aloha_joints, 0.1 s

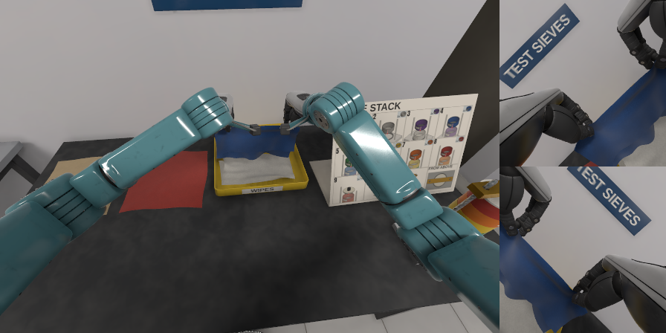R joints 53 17 -36 98 14 -74 30, 637 -110 991, 32 6 -94, 93 16 33, 0, tips 15 38 125, 21 50 125, 3 47 125. L joints 65 16 -58 95 9 -83 58, 626 62 992, 34 1 -94, -94 -1 -34, 0, tips 17 -39 125, 22 -51 126, 4 -47 126. Torso joints 299. Base. Head 0 48. Camera 150 0 1353, 67 0 -74, 0 -100 0
[1.142, 0.283, -1.021, 1.666, 0.156, -1.452, 1.020, 0.00, 0.017, -0.039, 0.125, 0.022, -0.051, 0.126, 0.004, -0.047, 0.126, 0.921, 0.299, -0.628, 1.707, 0.248, -1.294, 0.532, 0.00, 0.015, 0.038, 0.125, 0.021, 0.050, 0.125, 0.003, 0.047, 0.125, 0.299, 0.000, 0.000, 0.000, 0.001, 0.839]

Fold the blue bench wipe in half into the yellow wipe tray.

[1.168, 0.248, -1.022, 1.530, 0.138, -1.349, 1.018, 0.00, 0.016, -0.050, 0.121, 0.020, -0.043, 0.123, 0.005, -0.043, 0.124, 0.971, 0.271, -0.625, 1.550, 0.260, -1.174, 0.482, 0.00, 0.016, 0.049, 0.121, 0.020, 0.044, 0.123, 0.004, 0.043, 0.123, 0.299, 0.000, 0.000, 0.000, 0.000, 0.839]
